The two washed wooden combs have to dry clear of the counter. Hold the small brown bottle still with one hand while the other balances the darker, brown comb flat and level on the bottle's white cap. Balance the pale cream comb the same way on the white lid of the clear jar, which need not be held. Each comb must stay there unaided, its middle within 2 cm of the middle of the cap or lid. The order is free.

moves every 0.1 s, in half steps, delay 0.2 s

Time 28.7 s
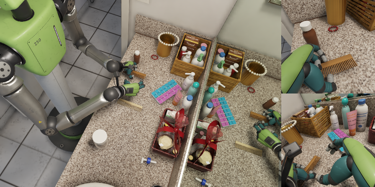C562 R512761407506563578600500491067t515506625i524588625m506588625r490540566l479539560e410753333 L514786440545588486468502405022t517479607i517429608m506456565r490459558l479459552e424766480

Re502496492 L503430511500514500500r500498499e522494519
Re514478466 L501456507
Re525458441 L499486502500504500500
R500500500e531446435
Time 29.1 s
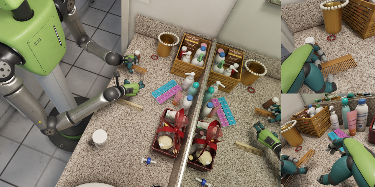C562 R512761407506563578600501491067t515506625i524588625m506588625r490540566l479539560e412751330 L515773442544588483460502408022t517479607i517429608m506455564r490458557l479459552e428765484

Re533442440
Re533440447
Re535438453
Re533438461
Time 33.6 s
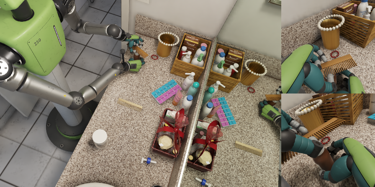C562 R517784465507559580600500491038t515518625i524571626m506571626r490540566l479539560e437740363 L518763467536588469431502427022t517479607i517429608m506455563r490457557l478459551e417757507

Rt501515497i499494498m500494497r500500497l501500497
Rt502519496i499492498m500492497r500500497
Rt502517496i499492498r500500497l501501497
Rt502518496i499491498m500491497r500500497l501500497 Lt498497499i501506498
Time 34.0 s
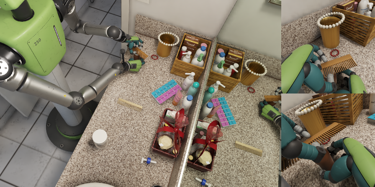C562 R517784465507559580600500491035t515520624i523570625m506570625r490540564l479539557e437740363 L518765467536588468431502427022t517479607i517429608m506455563r490457557l478459551e416757507

Rr500500497l500500498
Rr500500497l500500498 L499502497
L498506495
Rr500501497l500501498 L498508495
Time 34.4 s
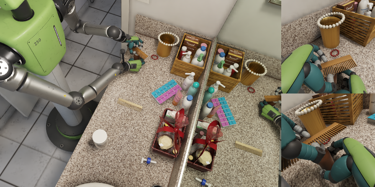C562 R517784465507559580600500491035t515520624i523570625m506570625r490540561l479539555e437740363 L518765467536588469431502427022t516479607i517429608m506455563r490457557l478459551e416757507

L500508496
L501508498
R500500500r499501498l500501498 L500500500t501496498
hold
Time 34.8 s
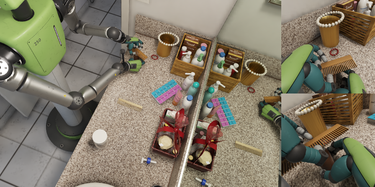C562 R517784465507559580600500491035t515520624i523570625m506570625r491541558l479540553e437740363 L518766466536588469431502427022t515479607i517429608m506455563r490457557l478459551e415758506

L500498500r500500499
Rr500502499l500501500
hold
hold
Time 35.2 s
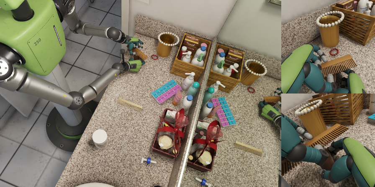C562 R517784465507559580600500491035t515520624i523570625m506570625r490542556l478541551e437740363 L518766466536588469431502427022t516479606i517429608m506455563r490457556l478459551e415758506

Lt500498499i501504499
Lt500499500i500501500
Lt500501500i500499500
Lt500502500i500498500
Lt500503500i500497500
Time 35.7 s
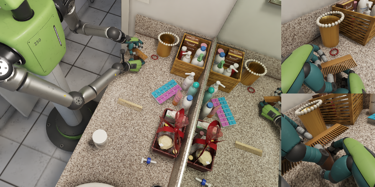C562 R517784465507559580600500491035t515520624i523570625m506570625r490543556l478542551e437740363 L518766466536588468431502427022t516479607i517428608m506455563r490457556l478459551e415758506

Lt499505501i499494500m500501503r500501502l500501501
Lm500500506r500501504l500501503
Li499496500m500500506r500503505l501503504
Lt500501500m500500506r500501506l501501505
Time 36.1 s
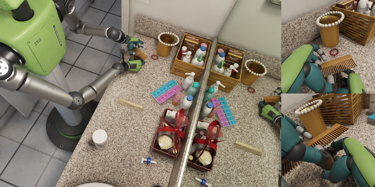C562 R517784465507559580600500491035t515520624i523570625m506570625r490543556l478542551e437740363 L518766466536588469431502427029t516484607i516423608m506456566r490458558l478460552e415758506

Lm500501505
L500496500r500499503l500500502
L500486500m500500502r500500502l500500502
L500472500r500500502
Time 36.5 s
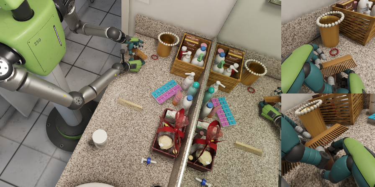C562 R517784465507559580600500491035t515520624i523570625m506570625r490543556l478542551e437740363 L518766466536588468431502427031t516485607i516421608m506457573r490459564l479461557e415758506

L500460500l500500502
L500458500
L500466500
L500476500
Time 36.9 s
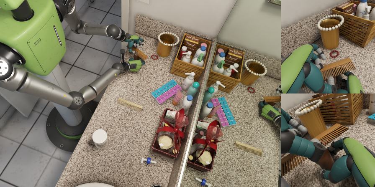C562 R517784465507559580600500491035t515520624i523570625m506570625r490543556l478542551e437740363 L517758466536588469431502427031t516485607i516421608m506456574r490459566l478461559e420758506

hold
L500496500
hold
hold
